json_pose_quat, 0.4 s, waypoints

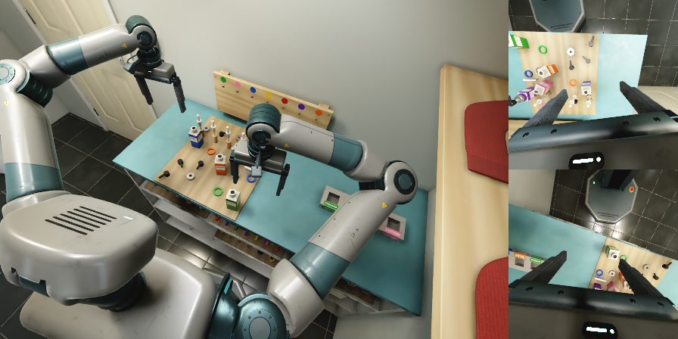R 421 -138 284, 0 0 -100, 0 100 0, 128. L 641 290 307, 0 0 -100, 0 100 0, 128. Base. Camera 66 -210 894, 55 13 -82, 29 -96 4
{"right": {"position": [0.421, -0.138, 0.284], "rotation": [0.001, 0.000, -1.000, -0.002], "gripper": 0.128}, "left": {"position": [0.641, 0.290, 0.307], "rotation": [0.001, 0.001, -1.000, -0.001], "gripper": 0.128}, "base": [0.000, 0.000, 0.000]}

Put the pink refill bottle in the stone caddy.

{"right": {"position": [0.420, -0.137, 0.284], "rotation": [0.001, 0.000, -1.000, -0.001]}, "left": {"position": [0.640, 0.291, 0.307], "rotation": [0.001, 0.000, -1.000, 0.000]}, "base": [-0.007, 0.033, 0.221]}
